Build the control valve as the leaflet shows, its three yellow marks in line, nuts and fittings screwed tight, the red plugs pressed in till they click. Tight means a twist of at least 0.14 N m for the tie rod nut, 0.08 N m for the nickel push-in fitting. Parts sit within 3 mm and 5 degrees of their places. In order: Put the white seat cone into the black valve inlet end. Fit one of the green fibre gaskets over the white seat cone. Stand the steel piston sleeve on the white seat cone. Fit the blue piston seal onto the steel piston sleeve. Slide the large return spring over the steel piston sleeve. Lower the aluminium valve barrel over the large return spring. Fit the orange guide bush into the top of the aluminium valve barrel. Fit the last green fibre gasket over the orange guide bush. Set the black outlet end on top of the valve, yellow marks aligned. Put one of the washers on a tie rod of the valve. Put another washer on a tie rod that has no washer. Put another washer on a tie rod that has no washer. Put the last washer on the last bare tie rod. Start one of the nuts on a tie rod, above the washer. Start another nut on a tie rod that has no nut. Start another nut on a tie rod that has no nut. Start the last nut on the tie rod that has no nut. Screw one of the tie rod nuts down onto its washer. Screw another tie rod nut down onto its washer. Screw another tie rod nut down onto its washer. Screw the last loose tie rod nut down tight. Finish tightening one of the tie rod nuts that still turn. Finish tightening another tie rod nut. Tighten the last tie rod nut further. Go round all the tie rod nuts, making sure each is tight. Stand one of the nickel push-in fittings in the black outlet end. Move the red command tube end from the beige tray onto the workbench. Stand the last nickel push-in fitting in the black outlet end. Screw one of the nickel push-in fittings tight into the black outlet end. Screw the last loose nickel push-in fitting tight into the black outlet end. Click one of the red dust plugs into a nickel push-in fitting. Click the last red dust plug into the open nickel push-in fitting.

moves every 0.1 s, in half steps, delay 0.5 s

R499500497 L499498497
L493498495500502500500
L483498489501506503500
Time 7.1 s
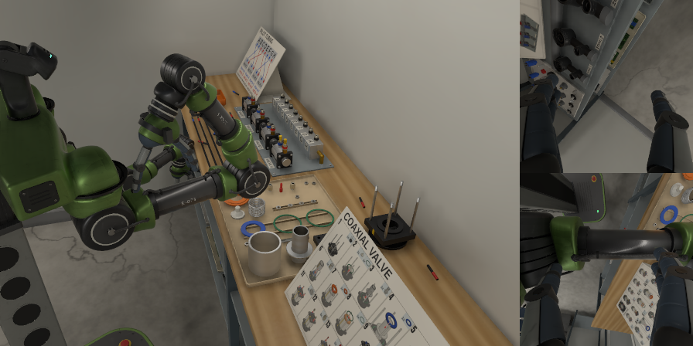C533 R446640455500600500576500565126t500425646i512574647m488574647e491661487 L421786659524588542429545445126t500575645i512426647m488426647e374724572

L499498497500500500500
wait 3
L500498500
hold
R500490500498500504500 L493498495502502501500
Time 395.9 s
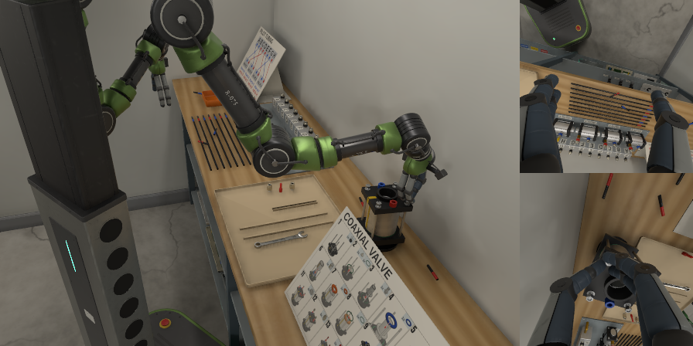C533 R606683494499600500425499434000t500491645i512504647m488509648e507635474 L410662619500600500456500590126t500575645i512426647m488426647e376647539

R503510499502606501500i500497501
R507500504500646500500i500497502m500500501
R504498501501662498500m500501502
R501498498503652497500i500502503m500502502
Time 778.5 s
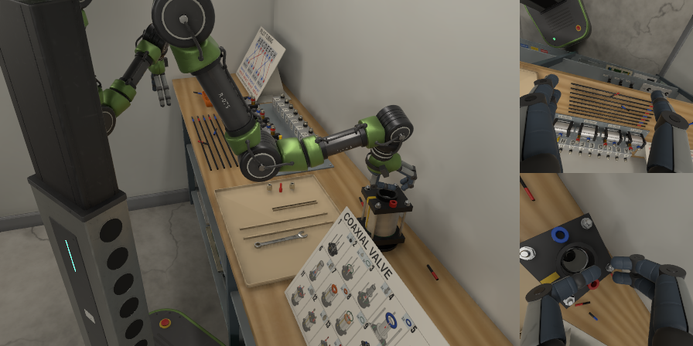C533 R599680499555583511582448477013t500484629i512514630m488515631e501639475 L409662619500600500456500590126t500575645i512426647m488426647e376647539

R515502493496536556500
R508498494496524541500
hold
R496496499
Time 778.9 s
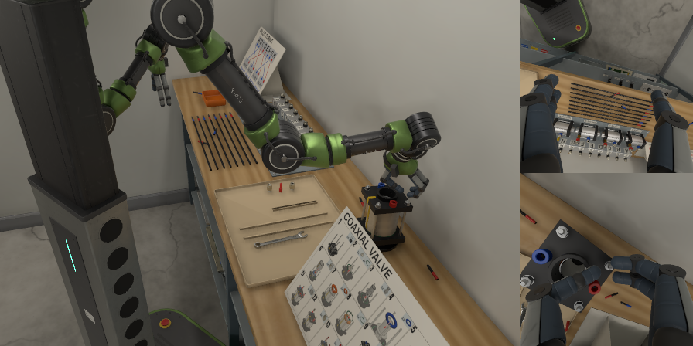C533 R604683496534594506576476439013t500484629i512514630m488515631e514631474 L409662619500600500456500590126t500575645i512426647m488426647e376647539

hold
hold
hold
hold
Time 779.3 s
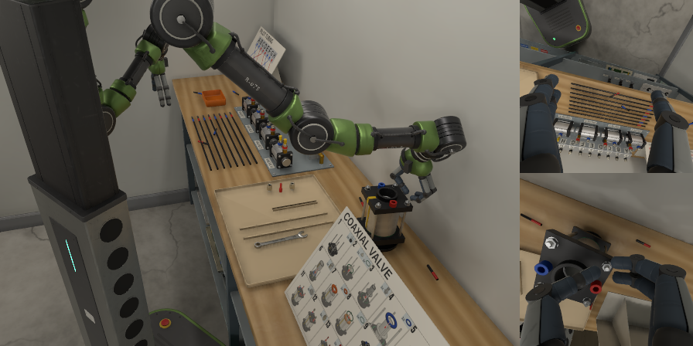C533 R607684495504600500563498422013t500484629i512514630m488515631e530618474 L410662619500600500456500590126t500575645i512426647m488426647e376647539

hold
hold
hold
hold
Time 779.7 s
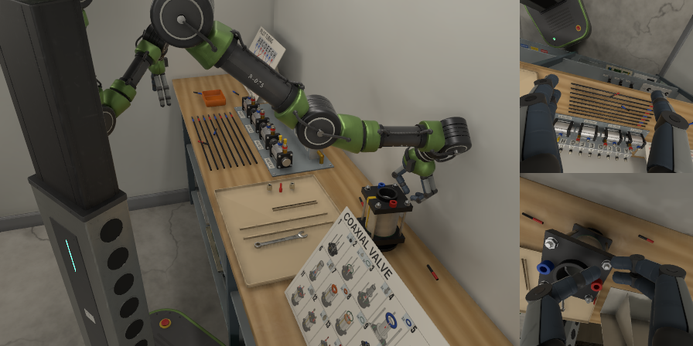C533 R607684495500600500562500421013t500484629i512514630m488515631e532616474 L409662619500600500456500590126t500575645i512426647m488426647e376647539

hold
hold
hold
R496498499
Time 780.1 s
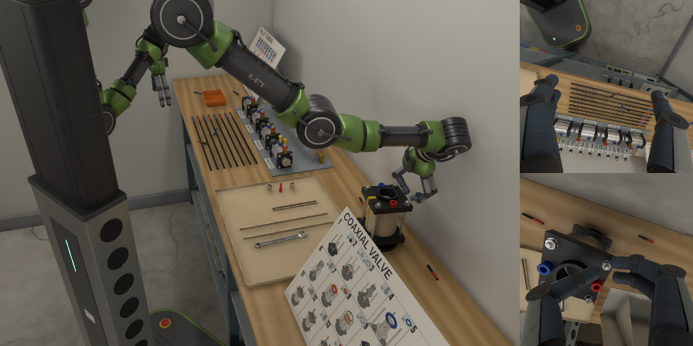C533 R607684495500600500562500421013t500484629i512514630m488515631e532615474 L410662619500600500456500590126t500575645i512426647m488426647e376647539

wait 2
R494496500500514500500
R496496499499530502500
R496500499499552502500
R497504497500564500500
R495514496500556500500
R497522497501540498500
